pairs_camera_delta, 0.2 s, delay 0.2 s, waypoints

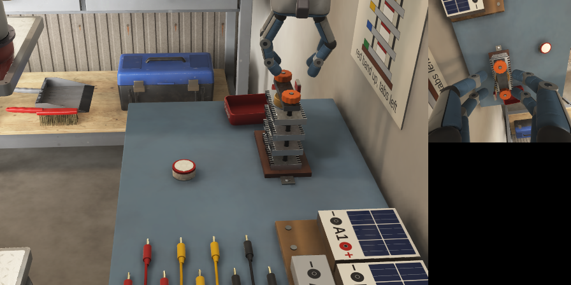R 135 -133 965, -1 84 54, -100 -5 6, 42, tips 18 -29 147, 18 29 147, -18 29 147, -18 -29 147. Camera 1455, 1 -84 -54

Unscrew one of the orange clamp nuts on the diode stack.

position x=-1 y=+22 z=+14 rotation rx=+0.0 ry=-0.1 rz=-0.1 grip=-1 index index_x=+0 index_y=+0 index_z=-1 middle middle_x=+0 middle_y=+0 middle_z=-1 ring ring_x=+0 ring_y=+0 ring_z=-1
